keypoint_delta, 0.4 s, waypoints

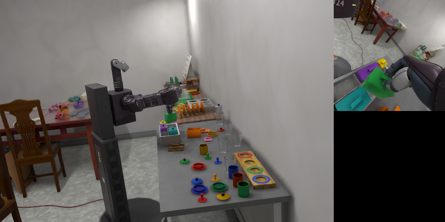R -40 541 2027, -3 100 2, -40 -3 92, 7, tips 12 28 104, 20 47 106, 5 48 105, -9 36 47, -19 35 43. Base. Camera 752, -3 25 97, 99 11 0

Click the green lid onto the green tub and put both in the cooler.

R469503473508501509495501480t503515496i498491497m499493497r500500500l500500500
